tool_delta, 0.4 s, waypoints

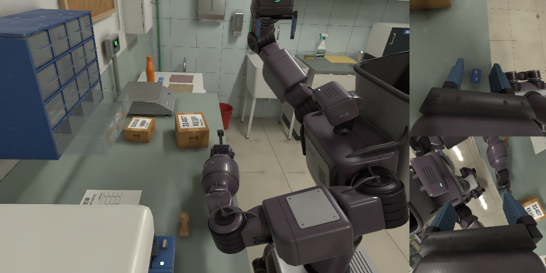R 222 146 893, -4 90 -43, -95 9 28, 94. L 106 687 977, 11 68 73, 99 1 -16, 52. Camera 733, 2 50 86, 100 -4 0

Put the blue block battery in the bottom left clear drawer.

R500500500 L500500500500500500460
